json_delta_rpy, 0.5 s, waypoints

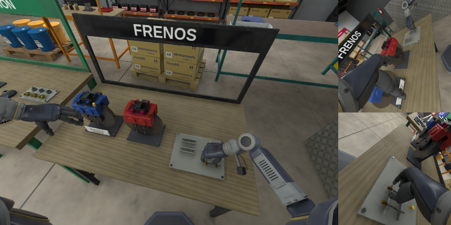R 388 -193 58, -1 0 -100, 23 97 0, 13, tips 15 27 124, 15 66 125, 6 44 74, -10 40 66, -21 39 60. L 437 413 277, 11 -13 -99, -35 92 -16, 96, tips 15 12 123, 21 -106 124, 4 -106 125, -13 -107 122, -28 -104 102. Base. Head 0 49. Camera 111 1 743, 66 0 -75, 0 -100 0

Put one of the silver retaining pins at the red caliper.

{"right": {"position": {"x": -1.1, "y": 2.8, "z": -24.7}, "rotation": {"roll": 0.0, "pitch": -0.4, "yaw": 0.0}, "grip": 0.09, "thumb": {"thumb_x": 0.0, "thumb_y": 2.3, "thumb_z": 0.0}, "index": {"index_x": 0.0, "index_y": -2.0, "index_z": 0.0}, "middle": {"middle_x": -0.1, "middle_y": 0.0, "middle_z": 0.1}, "ring": {"ring_x": -0.1, "ring_y": 0.0, "ring_z": 0.0}, "little": {"little_x": 0.3, "little_y": 0.6, "little_z": -0.6}}, "left": {"position": {"x": 0.1, "y": 0.2, "z": -0.1}}, "base": {"forward": -0.2, "left": -0.2, "turn_left": 0.0}}
